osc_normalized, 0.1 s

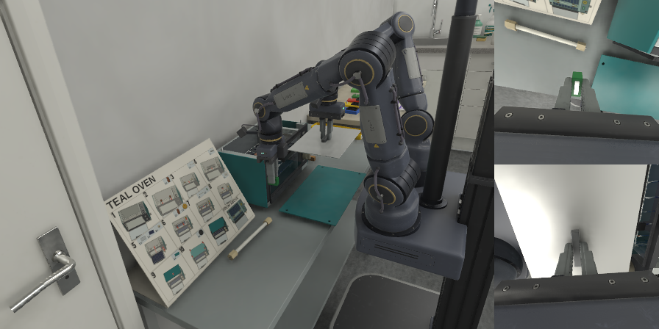R 326 -44 189, 1 1 -100, 100 0 1, 11. L 388 241 155, 0 1 -100, 11 -99 -1, 14. Base. Camera -62 1040 667, 50 -74 -45, -85 -52 -9

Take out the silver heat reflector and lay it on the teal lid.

[-0.019, -0.005, -0.140, 0.000, 0.000, 0.000, 1.00, 0.035, -0.131, 0.064, 0.001, -0.007, -0.004, 1.00, 0.000, 0.000, 0.000]
